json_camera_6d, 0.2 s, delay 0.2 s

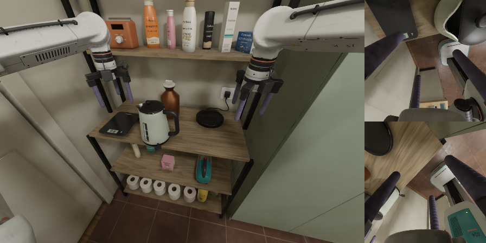R 234 -44 492, 2 74 67, 98 12 -16, 106. L -286 -101 575, 0 79 62, 98 12 -16, 116. Camera 1374, 0 -79 -62
{"right": {"position": [0.234, -0.044, 0.492], "rotation": [0.198, -0.658, 0.726, 0.980, 0.120, -0.159], "gripper": 0.106}, "left": {"position": [-0.286, -0.101, 0.575], "rotation": [0.198, -0.603, 0.773, 0.980, 0.121, -0.157], "gripper": 0.116}}

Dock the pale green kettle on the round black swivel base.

{"right": {"position": [0.147, -0.027, 0.510], "rotation": [0.188, -0.820, 0.541, 0.979, 0.113, -0.170], "gripper": 0.093}, "left": {"position": [-0.288, -0.101, 0.575], "rotation": [0.198, -0.605, 0.771, 0.980, 0.122, -0.157], "gripper": 0.116}}
